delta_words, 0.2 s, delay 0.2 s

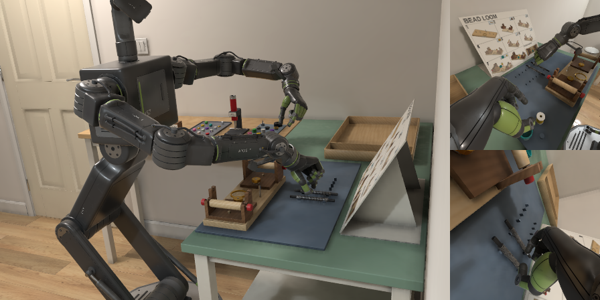R 221 572 1261, 46 87 -21, 41 0 91, 11, tips 17 29 106, 18 65 108, 6 44 74, -10 40 66, -21 39 59. L 183 447 1612, -47 81 -35, -59 1 81, 16, tips 15 -25 124, 15 -69 126, 6 -44 74, -10 -40 66, -22 -39 59. Base. Camera 608, -3 31 95, 100 9 0

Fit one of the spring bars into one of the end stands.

R left 3 down 4 near 2t500500500i500500499m499500500r501500500l500500500 L right 0 close 1t500500500i500500500m500500500r500500500l501500500 B500500500
